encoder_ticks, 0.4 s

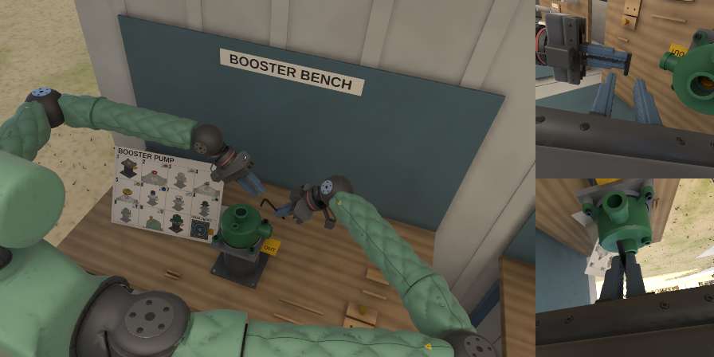R joints 81 76 -89 119 -58 56 -60, 632 -303 1072, 1 71 -71, -100 1 0, 6. L joints 86 24 -89 113 87 -44 -95, 632 -230 1133, -1 -73 -68, 6 68 -73, 24. Torso joints 758. Base. Camera -151 -510 1997, 68 22 -70, 34 -94 4
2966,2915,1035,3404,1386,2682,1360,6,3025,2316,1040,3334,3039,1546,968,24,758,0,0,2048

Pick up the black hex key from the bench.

2966,2915,1035,3403,1385,2682,1361,0,3025,2299,1031,3323,3028,1537,998,24,758,0,0,2048
